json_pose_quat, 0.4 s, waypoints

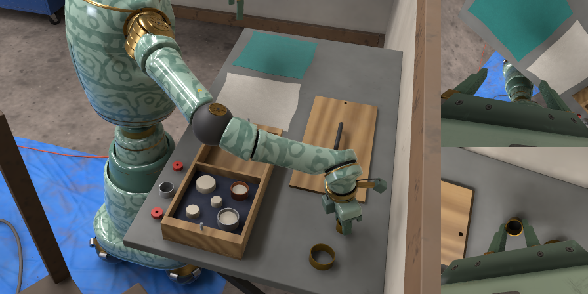R 470 -652 23, 20 0 -98, 0 -100 0, 33. L 382 152 207, 0 -1 -100, 1 -100 1, 110. Base. Camera 39 -1301 952, 14 72 -68, 98 -20 -1
{"right": {"position": [0.470, -0.652, 0.023], "rotation": [0.001, -0.995, 0.002, -0.100], "gripper": 0.033}, "left": {"position": [0.382, 0.152, 0.207], "rotation": [0.004, 1.000, 0.004, -0.001], "gripper": 0.110}, "base": [0.000, 0.000, 0.000]}

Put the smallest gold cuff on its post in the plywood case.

{"right": {"position": [0.426, -0.635, 0.080], "rotation": [0.000, -0.995, 0.002, -0.102], "gripper": 0.025}, "left": {"position": [0.382, 0.153, 0.207]}}
